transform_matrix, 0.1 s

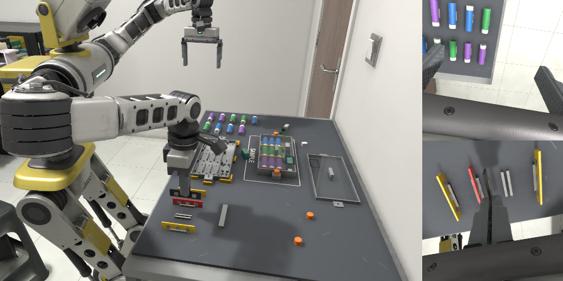R 363 -253 77, 0 0 -100, -17 -98 0, 2. L 388 235 263, 0 -1 -100, -97 25 0, 110. Base. Camera 421 -857 516, 0 89 -45, 100 0 1
right matrix: 0.985 -0.175 -0.003 0.363 -0.175 -0.985 0.003 -0.253 -0.003 -0.003 -1.000 0.077; gripper: 0.002
left matrix: -0.253 -0.968 -0.001 0.388 -0.967 0.253 -0.005 0.235 0.005 0.000 -1.000 0.263; gripper: 0.110
base: 0.000 0.000 0.000

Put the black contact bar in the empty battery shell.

right matrix: 0.984 -0.174 -0.025 0.375 -0.174 -0.985 0.003 -0.199 -0.025 0.002 -1.000 0.086; gripper: 0.000
left matrix: -0.175 -0.984 -0.001 0.391 -0.984 0.175 0.004 0.239 -0.003 0.002 -1.000 0.264
